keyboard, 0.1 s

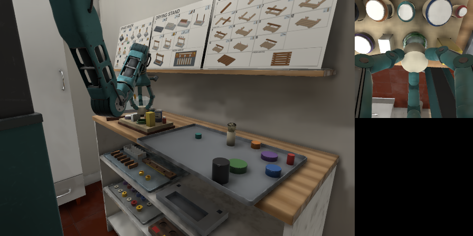R -168 177 904, 0 100 1, 25 1 -97, 37, tips 0 -25 152, 24 14 152, -23 13 152. Camera 287, 0 25 97, 100 1 0

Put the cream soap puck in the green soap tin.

> d1 f10 s1 x14
